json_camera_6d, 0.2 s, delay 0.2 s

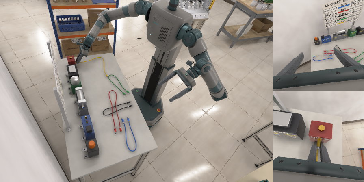R -555 -275 1544, -59 64 49, -38 -76 53, 13. L 173 3 983, -81 57 15, -37 -69 63, 128. Base. Camera 1153, 16 -62 -76
{"right": {"position": [-0.555, -0.275, 1.544], "rotation": [-0.712, -0.131, -0.690, -0.378, -0.756, 0.534], "gripper": 0.013}, "left": {"position": [0.173, 0.003, 0.983], "rotation": [-0.457, -0.452, -0.766, -0.365, -0.690, 0.625], "gripper": 0.128}, "base": [0.000, 0.000, 0.000]}

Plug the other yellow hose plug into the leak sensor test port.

{"right": {"position": [-0.552, -0.277, 1.544], "rotation": [-0.717, -0.129, -0.685, -0.379, -0.753, 0.538], "gripper": 0.030}, "left": {"position": [0.173, 0.003, 0.983], "rotation": [-0.455, -0.452, -0.767, -0.365, -0.691, 0.624], "gripper": 0.128}, "base": [0.000, 0.000, 0.000]}
